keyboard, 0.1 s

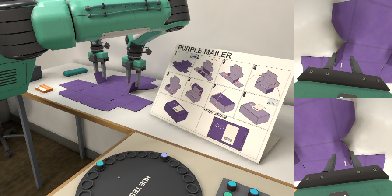R -67 346 1032, -7 100 5, 80 9 -59, 46. L -252 346 1168, 7 100 -5, 80 -9 -59, 46. Base. Camera 398, 0 38 92, 100 -1 0

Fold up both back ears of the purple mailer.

R> a7 r1 w5 i1 j1 x2 L> d8 r1 s6 k1 l1 x1
